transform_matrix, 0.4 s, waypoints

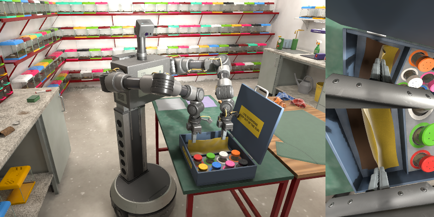R 484 6 94, 0 0 -100, 82 -57 0, 2. L 591 157 93, 0 0 -100, 82 -58 0, 2. Base. Camera 1123 -890 799, -64 64 -42, 71 71 0
right matrix: 0.575 0.818 -0.002 0.484 0.818 -0.575 0.001 0.006 0.000 -0.002 -1.000 0.094; gripper: 0.002
left matrix: 0.578 0.816 0.004 0.591 0.816 -0.578 -0.001 0.157 0.002 0.003 -1.000 0.093; gripper: 0.002
base: 0.000 0.000 0.000

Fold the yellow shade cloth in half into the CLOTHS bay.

right matrix: 0.575 0.818 -0.003 0.473 0.818 -0.575 0.001 0.014 0.000 -0.003 -1.000 0.077; gripper: 0.001
left matrix: 0.579 0.816 0.003 0.579 0.816 -0.579 -0.001 0.166 0.002 0.003 -1.000 0.076; gripper: 0.001
